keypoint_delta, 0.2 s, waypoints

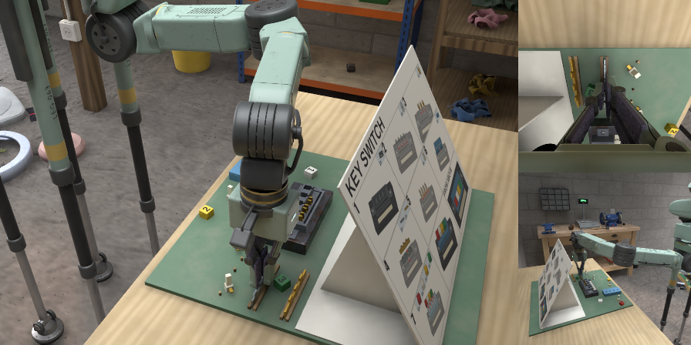R 3 599 571, 0 100 0, -92 0 40, 2. Base. Camera 642, 0 59 81, 100 1 0

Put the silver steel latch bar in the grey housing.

R502481504496499502504499499 B500500500
